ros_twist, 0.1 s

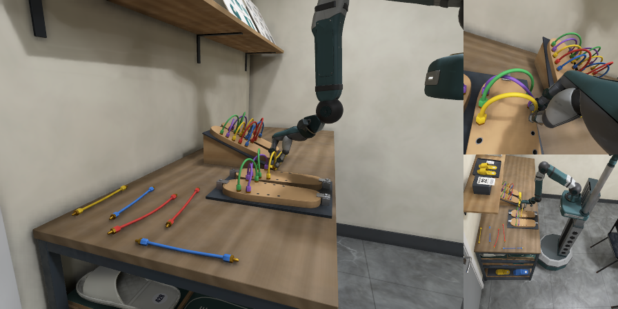R 531 -17 60, 23 22 -95, 90 -41 13, 2, tips 15 35 125, 24 49 125, 7 54 126. Base. Camera 219 822 307, 48 -84 -25, -87 -50 1

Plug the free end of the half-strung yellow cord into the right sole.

twist: {linear: {x: 0.003, y: -0.004, z: 0.034}, angular: {x: 0.00, y: 0.00, z: 0.00}}
gripper: {position: 0.000}
thumb: {thumb_x: 0.000, thumb_y: 0.000, thumb_z: 0.000}
index: {index_x: 0.000, index_y: 0.000, index_z: 0.000}
middle: {middle_x: 0.000, middle_y: 0.000, middle_z: 0.000}
cmd_vel: {linear: {x: 0.000, y: 0.000}, angular: {z: 0.00}}
